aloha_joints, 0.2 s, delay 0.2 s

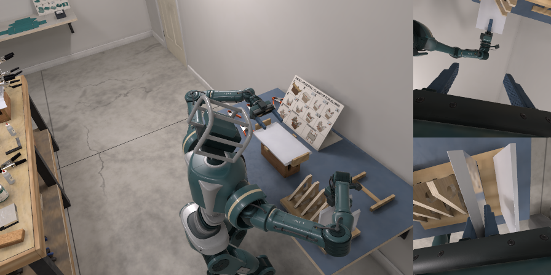R joints 107 62 -110 110 -84 83 46, 429 -291 936, 1 0 -100, 0 -100 0, 9. L joints 114 71 -104 113 -13 51 -71, 397 131 1163, 1 -97 -25, 100 1 0, 84. Torso joints 362. Base. Camera -325 -876 2163, 27 71 -65, 89 -44 -12
[1.997, 1.245, -1.809, 1.979, -0.219, 0.898, -1.232, 0.76, 1.870, 1.079, -1.916, 1.921, -1.472, 1.445, 0.810, 0.09, 0.362, 0.000, 0.000, 0.000]

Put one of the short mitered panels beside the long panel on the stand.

[1.850, 1.102, -1.695, 1.933, -0.019, 0.748, -1.386, 0.76, 1.936, 1.076, -1.862, 1.911, -1.405, 1.541, 0.807, 0.00, 0.362, 0.000, 0.000, 0.000]
